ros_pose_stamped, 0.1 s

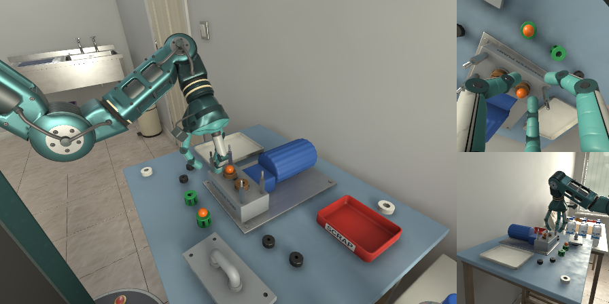R 380 298 127, 0 0 -100, -81 59 0, 41, tips 0 -28 152, 25 14 152, -25 15 153. Base. Camera 591 -112 435, -32 79 -52, 94 33 -6
pose: {position: {x: 0.3799, y: 0.2984, z: 0.1272}, orientation: {x: -0.454, y: 0.891, z: 0.002, w: 0.001}}
gripper: {position: 0.0408}
thumb: {thumb_x: 0.0000, thumb_y: -0.0283, thumb_z: 0.1521}
index: {index_x: 0.0248, index_y: 0.0143, index_z: 0.1524}
middle: {middle_x: -0.0252, middle_y: 0.0146, middle_z: 0.1528}
base: {forward: 0.0000, left: 0.0000, turn_left: 0.000}

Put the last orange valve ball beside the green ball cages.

pose: {position: {x: 0.4026, y: 0.3295, z: 0.1181}, orientation: {x: -0.438, y: 0.899, z: 0.001, w: 0.001}}
gripper: {position: 0.0405}
thumb: {thumb_x: 0.0000, thumb_y: -0.0284, thumb_z: 0.1521}
index: {index_x: 0.0252, index_y: 0.0140, index_z: 0.1524}
middle: {middle_x: -0.0248, middle_y: 0.0143, middle_z: 0.1528}
